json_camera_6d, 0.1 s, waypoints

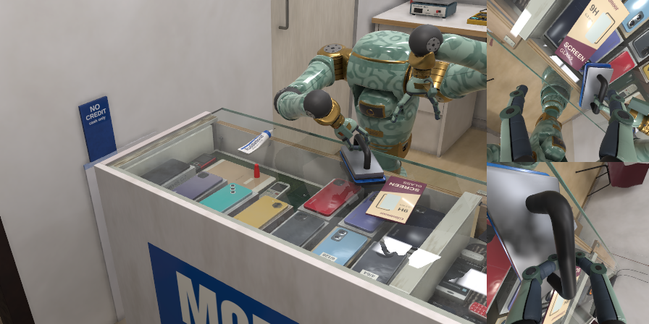R 301 -37 1280, 74 57 36, 67 -67 -32, 0, tips 0 -5 96, 0 -1 93. L 384 -99 1160, 4 88 48, -100 7 -4, 83, tips 0 50 96, 0 -49 97. Camera 652, -4 -88 -48
{"right": {"position": [0.301, -0.037, 1.280], "rotation": [-0.051, -0.479, 0.876, 0.672, -0.666, -0.325], "gripper": 0.000, "thumb": [0.000, -0.005, 0.096], "index": [0.000, -0.001, 0.093]}, "left": {"position": [0.384, -0.099, 1.160], "rotation": [0.071, 0.475, -0.877, -0.997, 0.071, -0.042], "gripper": 0.083, "thumb": [0.000, 0.050, 0.096], "index": [0.000, -0.049, 0.097]}}

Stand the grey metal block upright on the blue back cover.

{"right": {"position": [0.301, -0.033, 1.283], "rotation": [-0.051, -0.479, 0.876, 0.674, -0.664, -0.324], "gripper": 0.001, "thumb": [0.000, 0.027, 0.065], "index": [0.000, -0.032, 0.052]}, "left": {"position": [0.384, -0.099, 1.160], "rotation": [0.058, 0.479, -0.876, -0.997, 0.065, -0.031], "gripper": 0.083, "thumb": [0.000, 0.049, 0.096], "index": [0.000, -0.049, 0.097]}}
